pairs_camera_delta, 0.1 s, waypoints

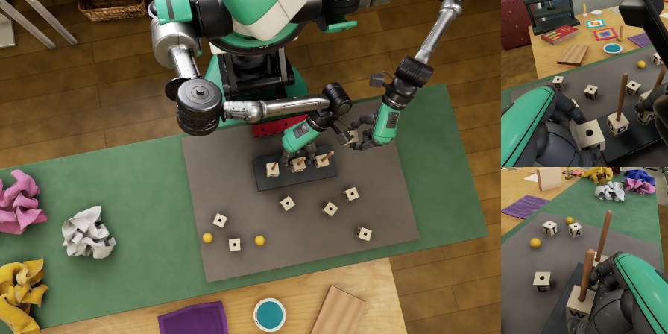R 132 -9 972, 12 60 79, -97 24 -3, 26, tips 15 19 125, 15 75 125, 6 44 65, -10 41 57, -22 41 52. L 274 -76 933, -50 19 85, -13 -98 14, 16, tips 15 -23 124, 15 -64 125, 7 -45 62, -10 -42 56, -22 -42 51. Base. Camera 1865, 0 -14 -99

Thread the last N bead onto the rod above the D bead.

R: position x=-11 y=-21 z=-10 rotation rx=-0.4 ry=+0.3 rz=-0.7 grip=+12 thumb thumb_x=+0 thumb_y=-8 thumb_z=+0 index index_x=+0 index_y=+8 index_z=+0 middle middle_x=+0 middle_y=+0 middle_z=+8 ring ring_x=+0 ring_y=+0 ring_z=+5 little little_x=+1 little_y=-3 little_z=+6 | L: position x=-18 y=+16 z=-67 rotation rx=+0.2 ry=-0.7 rz=-5.0 grip=-15 thumb thumb_x=+1 thumb_y=-11 thumb_z=-3 index index_x=+2 index_y=+12 index_z=-3 middle middle_x=+0 middle_y=+0 middle_z=+0 ring ring_x=+1 ring_y=+1 ring_z=+0 little little_x=+1 little_y=+1 little_z=+1 | base forward=+0 left=+0 turn_left=+0.0
